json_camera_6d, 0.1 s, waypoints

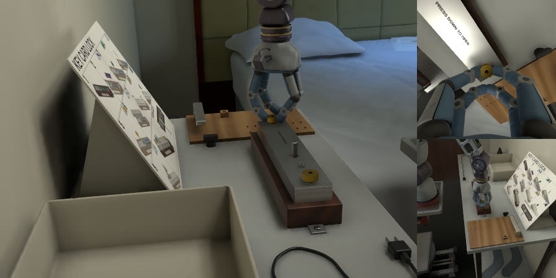R 139 -53 1035, 5 93 36, -88 -13 46, 16, tips 19 -15 146, 18 17 146, -18 4 142, -18 -4 142. Camera 1205, -5 -93 -36
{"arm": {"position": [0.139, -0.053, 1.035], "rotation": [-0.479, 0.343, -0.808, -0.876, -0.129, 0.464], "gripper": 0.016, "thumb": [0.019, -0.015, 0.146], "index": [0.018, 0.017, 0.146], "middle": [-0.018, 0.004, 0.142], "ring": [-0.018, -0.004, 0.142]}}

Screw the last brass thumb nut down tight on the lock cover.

{"arm": {"position": [0.148, -0.050, 1.025], "rotation": [-0.944, 0.166, -0.285, -0.325, -0.325, 0.888], "gripper": 0.002, "thumb": [0.018, 0.025, 0.119], "index": [0.018, -0.036, 0.103], "middle": [-0.018, -0.035, 0.107], "ring": [-0.018, 0.036, 0.107]}}
